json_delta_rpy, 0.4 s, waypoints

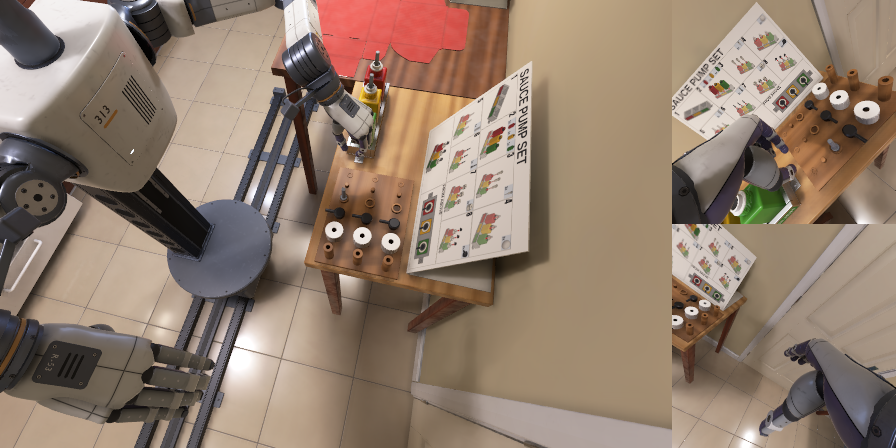R 431 -396 1194, 0 0 -100, 100 0 0, 96, tips 15 -12 123, 21 106 124, 4 106 125, -13 107 122, -28 104 102. L 562 104 977, 0 -1 -100, -97 25 0, 9, tips 15 -30 124, 15 -64 126, 7 -44 74, -10 -40 66, -21 -39 60. Base. Camera 656 -356 1626, -12 38 -92, 97 23 -3

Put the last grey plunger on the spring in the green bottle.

{"right": {"position": {"x": -0.2, "y": -0.1, "z": 0.1}, "rotation": {"roll": 0.1, "pitch": 0.0, "yaw": 0.0}, "thumb": {"thumb_x": -0.1, "thumb_y": 0.1, "thumb_z": 0.0}}, "left": {"position": {"x": -2.7, "y": -69.5, "z": -39.0}, "rotation": {"roll": -0.1, "pitch": -0.8, "yaw": 0.0}, "thumb": {"thumb_x": 0.0, "thumb_y": -0.1, "thumb_z": 0.0}, "index": {"index_x": -0.1, "index_y": -0.3, "index_z": -0.2}, "middle": {"middle_x": 0.0, "middle_y": -0.1, "middle_z": 0.2}, "ring": {"ring_x": -0.1, "ring_y": -0.6, "ring_z": -0.8}, "little": {"little_x": 0.3, "little_y": 0.0, "little_z": 0.0}}}
